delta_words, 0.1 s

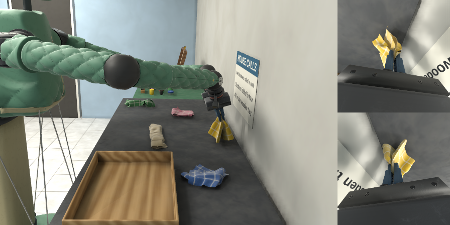R 260 443 1371, 29 92 25, -95 30 0, 4. L 260 443 1452, 30 92 -24, 95 -31 0, 4. Base. Camera 1431, 1 29 96, 100 -2 0

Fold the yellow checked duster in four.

R right 2 down 2 near 1 tipright 3 close 4 L right 2 down 2 away 1 tipright 3 close 2 B500500500
